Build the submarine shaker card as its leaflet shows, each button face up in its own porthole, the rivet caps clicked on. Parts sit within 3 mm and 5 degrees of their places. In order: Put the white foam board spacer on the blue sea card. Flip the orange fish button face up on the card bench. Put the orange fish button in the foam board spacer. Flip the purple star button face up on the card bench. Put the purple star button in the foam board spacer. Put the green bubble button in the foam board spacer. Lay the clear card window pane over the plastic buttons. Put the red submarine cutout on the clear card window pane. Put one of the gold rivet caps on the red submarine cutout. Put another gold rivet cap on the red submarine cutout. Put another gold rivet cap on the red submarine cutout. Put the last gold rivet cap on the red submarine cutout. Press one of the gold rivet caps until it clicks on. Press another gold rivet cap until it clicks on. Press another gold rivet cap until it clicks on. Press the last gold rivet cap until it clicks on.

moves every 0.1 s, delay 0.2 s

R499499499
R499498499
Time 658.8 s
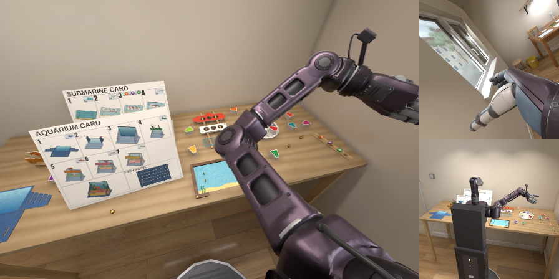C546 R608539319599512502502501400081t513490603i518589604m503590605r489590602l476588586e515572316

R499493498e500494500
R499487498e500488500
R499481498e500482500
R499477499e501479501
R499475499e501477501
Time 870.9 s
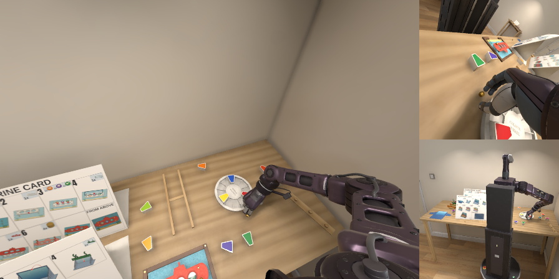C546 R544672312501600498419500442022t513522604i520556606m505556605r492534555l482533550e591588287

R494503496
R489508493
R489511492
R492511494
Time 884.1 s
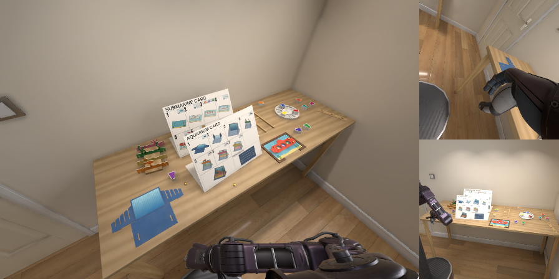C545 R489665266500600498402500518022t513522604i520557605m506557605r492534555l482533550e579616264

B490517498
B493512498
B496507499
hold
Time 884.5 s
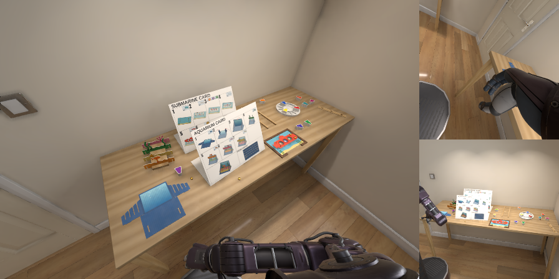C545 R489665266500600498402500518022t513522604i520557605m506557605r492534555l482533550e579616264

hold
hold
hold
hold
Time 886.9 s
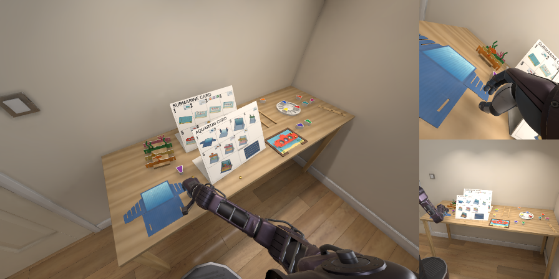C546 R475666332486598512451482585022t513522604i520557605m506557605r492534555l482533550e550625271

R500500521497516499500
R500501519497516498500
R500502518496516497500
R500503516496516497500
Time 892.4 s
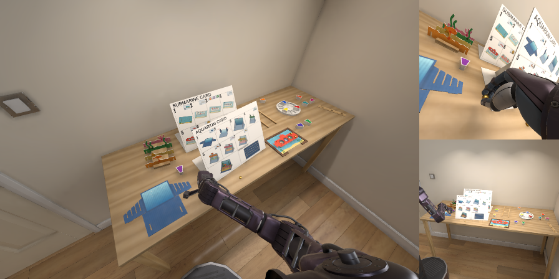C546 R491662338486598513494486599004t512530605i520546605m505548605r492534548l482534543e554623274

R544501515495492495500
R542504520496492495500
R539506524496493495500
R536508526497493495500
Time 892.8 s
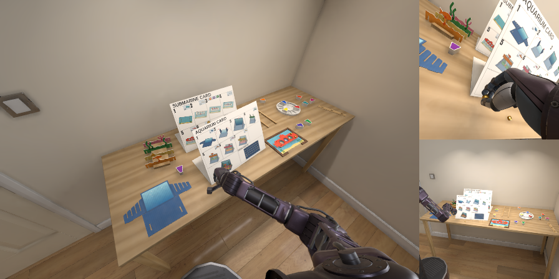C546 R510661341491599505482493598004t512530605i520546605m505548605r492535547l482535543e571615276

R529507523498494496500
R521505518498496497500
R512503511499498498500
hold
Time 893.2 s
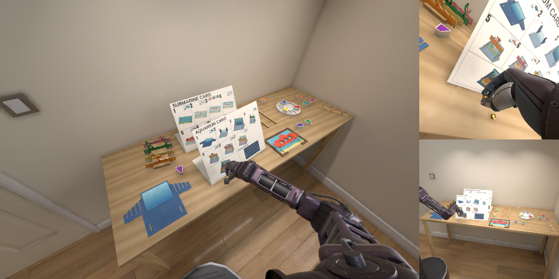C546 R524664351497600500473499596004t512530605i520546605m505548605r492535547l482535543e578607281

hold
hold
hold
R499500500
B502496500
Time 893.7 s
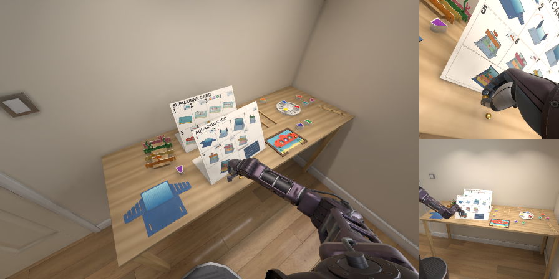C546 R526665353498600500471500596004t512530605i520546605m505548605r492535547l482535543e579606283

B506488500
B511479500
B515471500
B519464500
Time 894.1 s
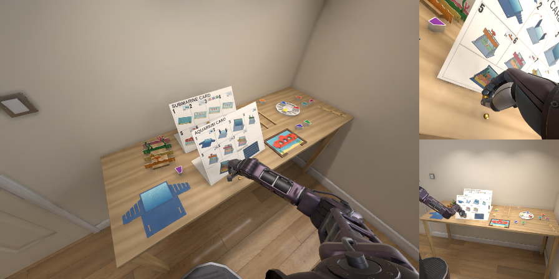C545 R527665354498600500471499596004t512530605i520546605m505548605r492535547l482535543e579606283

B523456500
B526451499
B528446499
B530442499
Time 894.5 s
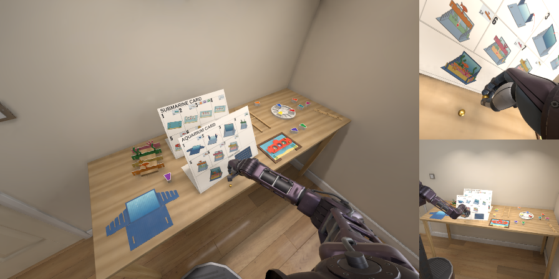C545 R527665354498600500472500596004t512530605i520546605m505548605r492535547l482535543e577606281

B531440500
B532438500
B532439500
B531440499
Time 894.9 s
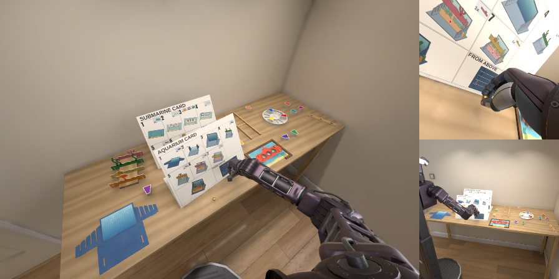C546 R526665353498600500471500596004t512530605i520546605m505548605r492535547l482535543e576606281

B530442499
B528446500
B526451500
B522457500
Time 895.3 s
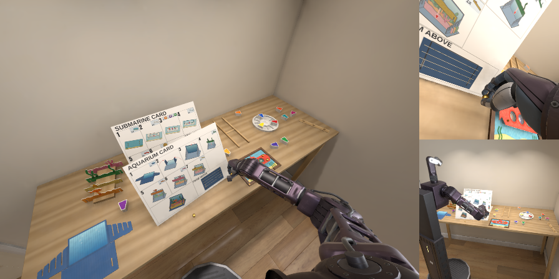C546 R526665353498600500471500596004t512530605i520546605m505548605r492535547l482535543e576606280

B519464499
B515470500
B511479500
B507487500
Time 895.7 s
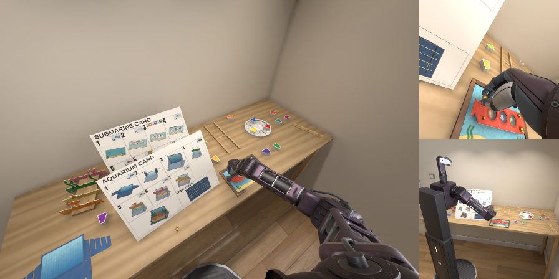C546 R526665353498600500471500596004t512530605i520546605m505548605r492535547l482535543e576606281

hold
hold
hold
hold
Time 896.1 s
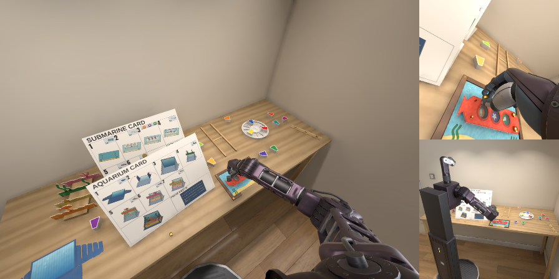C546 R526665353498600500471500596004t512530605i520546605m505548605r492535547l482535543e578606282

hold
hold
hold
hold
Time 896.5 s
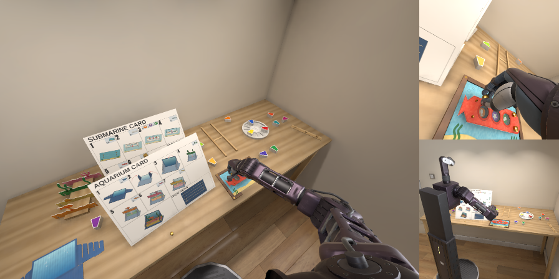C546 R526665353498600500471500596004t512530605i520546605m505548605r492535547l482535543e578606283

hold
hold
hold
R499507500
R498515500
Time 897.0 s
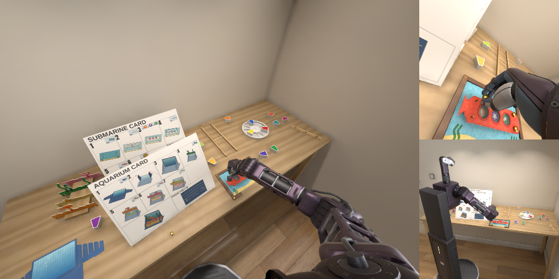C546 R526665353498600500471500596004t512530605i520546605m505548605r492535547l482535543e579606283

R497516500
R498512500
R499507500
hold
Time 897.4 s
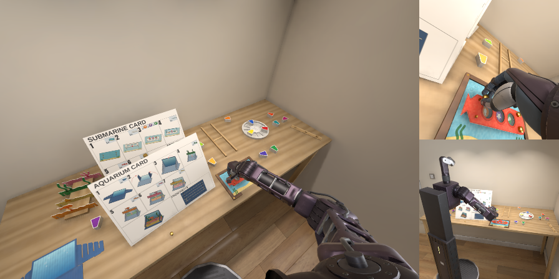C546 R526670354498600500471500596004t512530605i520546605m505548605r492535547l482535543e576608283

hold
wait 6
R498500500
R498501500
R498502500
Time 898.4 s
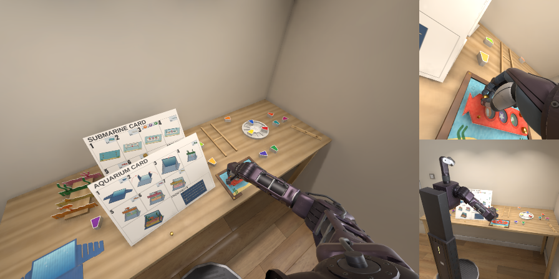C546 R526672354498600500471500596004t512530605i520546605m505548605r492535547l482535543e576609282

R499503499
R499503499
R499503499
R499503499
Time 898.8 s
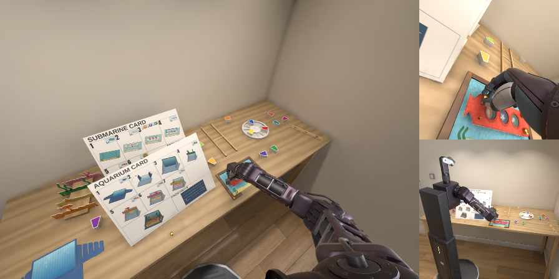C546 R525673354498600500471500596004t512530605i520546605m505548605r492535547l482535543e575609283

hold
hold
hold
Rt500508498i499497499m500496498
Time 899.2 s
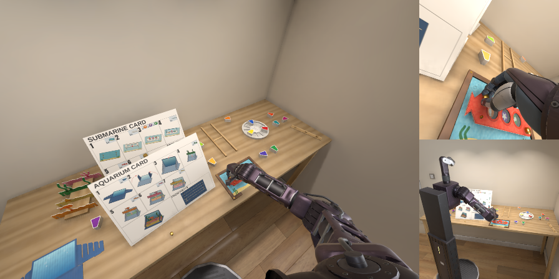C546 R526674354498600500471500596004t512530605i520546605m505548605r492535547l482535543e574609282

Rt501500500i500501500m500499500
Rt500498500i500502500m500502500
Rt500496500i500504500m500504500
Rt500493500i500509500m500509500r500500501l500500501
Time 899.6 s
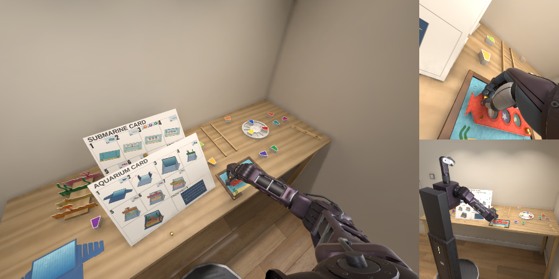C546 R525674354498600500471500596006t512529605i520546605m505548605r492535547l482535543e574609282

Rt501494499i500509500m500508500r500499505l500498504
Rt501497499i500506500m500504500r500499504l500499503
Rt501500500i500502500l501498504
Rt500501500r500500502l501499503
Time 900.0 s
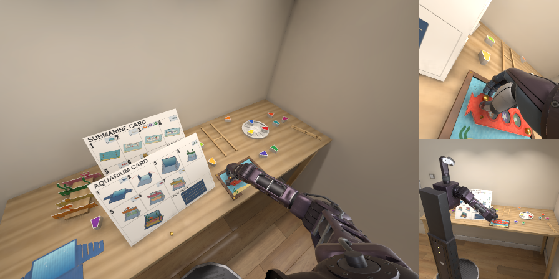C546 R525674354498600500471500596020t512522605i520554605m505556605r492535549l481535544e574609282

hold
Rr500500502
Rr500500502l500500501
Rl500500501
R498494498500499500500r500500502l500500501
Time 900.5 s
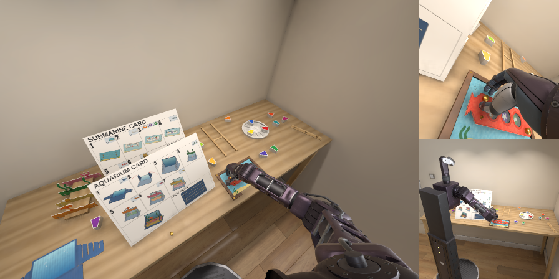C546 R525674354498600500471500596021t512522604i520557605m505556605r492534553l482533549e574609282

R495482495500498500500
R487477487500495499500
R477480476500490499500
R469488467500486500500
R465495463499483500500
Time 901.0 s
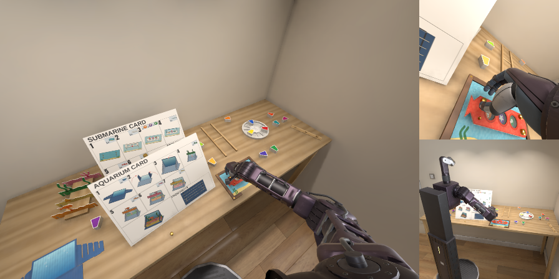C546 R523668351498600500468500595021t512522604i520557605m505556605r492534555l482533550e577608282

R463499462499482500500
R462500461500482500500
R462500461500482500500
R463500462500482500500
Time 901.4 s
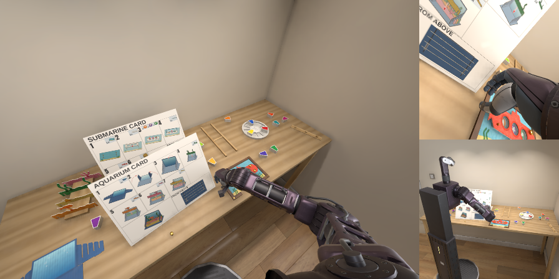C546 R510665338499600499448500585021t512522604i520557605m505556605r492534555l482533550e577609280

R463500462499482500500e489505503
R463500462499482500500e487505504
R463500462499482501500e485507503
R463500462500482501500e482509502
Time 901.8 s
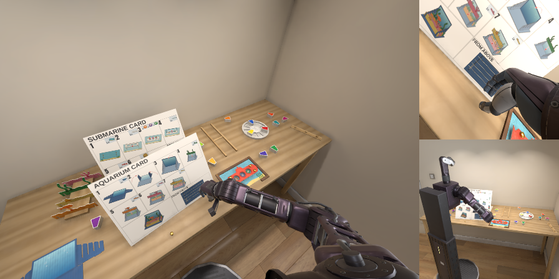C546 R494665322499600499428500569021t512522604i520557605m505556605r492534555l482533550e573612280

R463500462500483500500e479509503
R463500462500483500500
R465504464500483500500
R469510469500486500500
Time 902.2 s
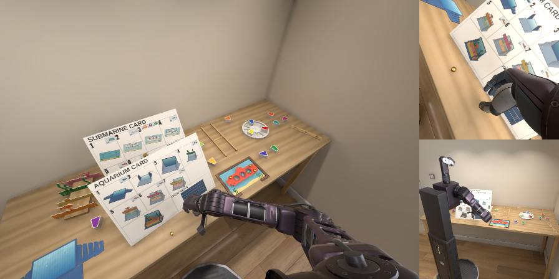C546 R479665306499600499413500549021t512522604i520557605m505556605r492534555l482533550e565616281

R476514476499490500500
R485515483499494500500
R492512491
R496506496
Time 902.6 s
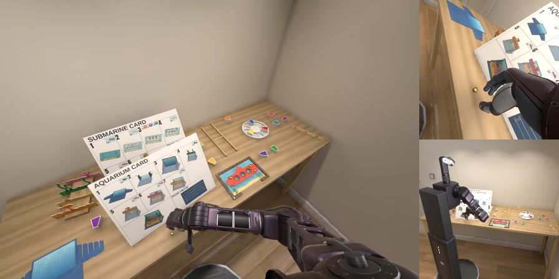C546 R467669293500600499405500530021t512522604i520557605m505556605r492534555l482533550e556619281

hold
hold
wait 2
R493504502
R487509504
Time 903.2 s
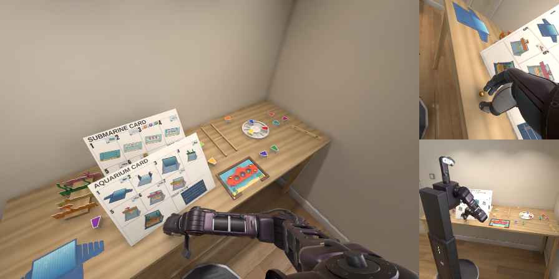C546 R465672291500600498404500528021t512522604i520557605m505556605r492534555l482533550e554621280

R486511505
R490511503
R494511501
R498510500
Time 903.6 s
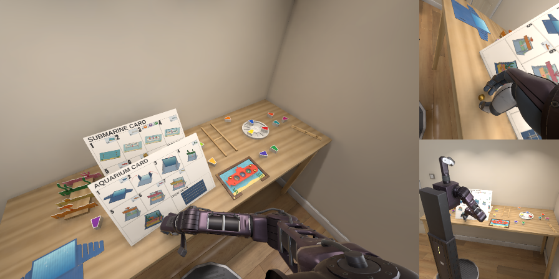C546 R461675292500600498404500528021t512522604i520557605m505556605r492534555l482533550e550621280

R499506500
hold
hold
Rm500501500
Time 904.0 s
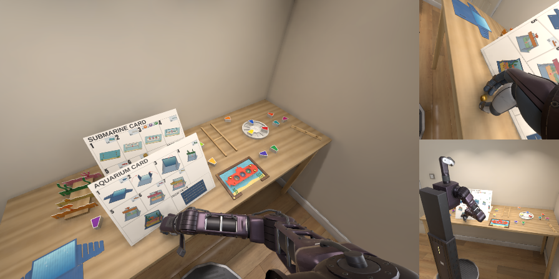C545 R460678293500600498404500528021t512522604i520556605m505556605r492534555l482533550e547622279

hold
Rt501500500
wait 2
Rt500505500i500495500m500496500
hold
Ri500495500m500495500
Rt500506500i500495500m500495500
Rt500506500i500495500m500495500
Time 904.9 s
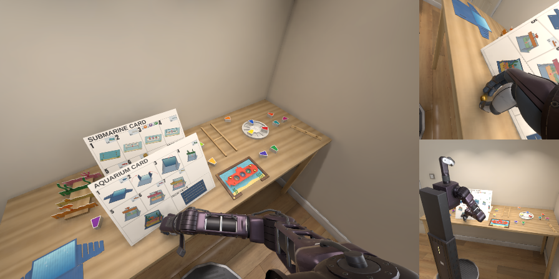C545 R460678293500600498404500528016t512524605i520552605m505553605r492534555l482533550e547622280

Rt500507500i500494500m500495500
Rt500508499i500494500m500495500
Rt500503499i500499499m500495500
Rm500495500
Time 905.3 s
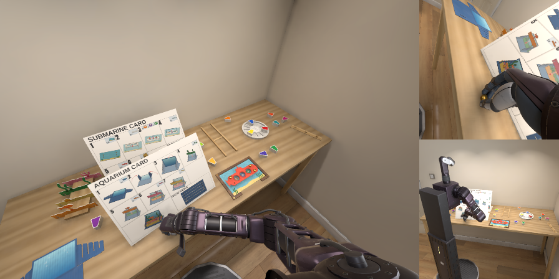C545 R460678293500600498404500528009t512526606i520547606m505547605r492534555l482533550e547622280

Rt501510497i499494498m500499499
Rt502517496i498491498m500498498r500500498l500500498
Rt502521493i498489497m500496497l501500498
Rr500500498
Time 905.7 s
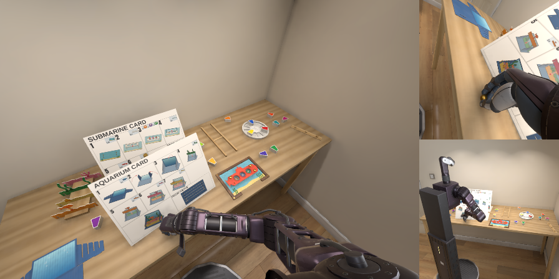C545 R460678293500600498404500528006t512527605i521547606m505544605r492534555l482533550e547622280

Ri497490496m499495497r500500498l501500498
Rt505517494m499494496r500500498
R500502499r500500498l500500498
hold
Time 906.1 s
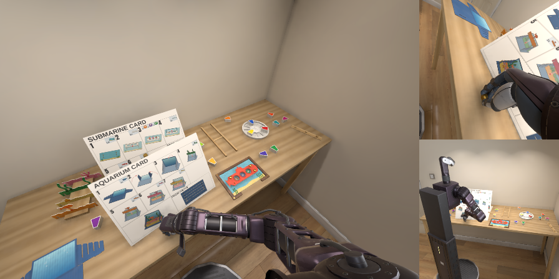C546 R460678293499600498404500528002t509530604i521546606m505545605r492534552l483533547e547622279

R502496501t506516494i497490496m500495497r500500498l500500498
R505484504500501499500
R512477511500504500500t506514496i497488496m500496499r500500498l500501498
R525478519500508500500t505511497i497489496m500497499r500500498
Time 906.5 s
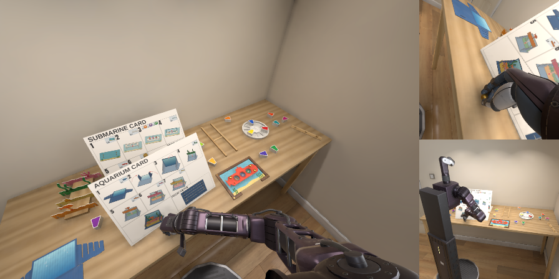C546 R460677293500600498404500528002t511531604i521547606m505544604r492534550l482533545e548622280

R534486526500511500500i496488495r500501498
R539493530500512500500t504512496l500501499
R540499531500512500500t504514495i496488495
R540500532500513500500r499501499
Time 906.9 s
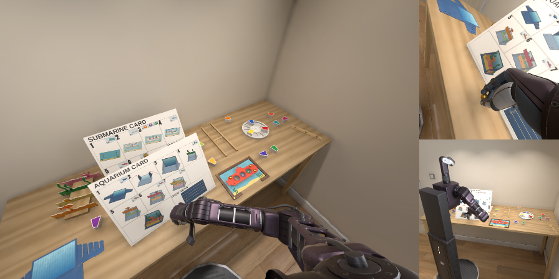C546 R471669301499600498408500539003t512530605i522547606m505543604r492534548l482534544e557619281

R540500531500513499500m500498499
R540500531500513499500
R540500531500513500500e524485500
R540500531501513500500e522485501
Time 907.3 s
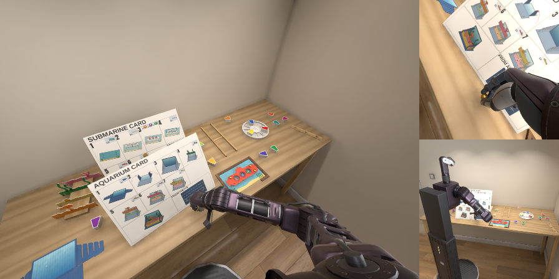C546 R489669315499600498417500556003t512530605i522547606m505543604r491535547l482535543e569614281

R540500531501513499500
R540500531500513499500
R540500532500513500500
R540500531500513500500
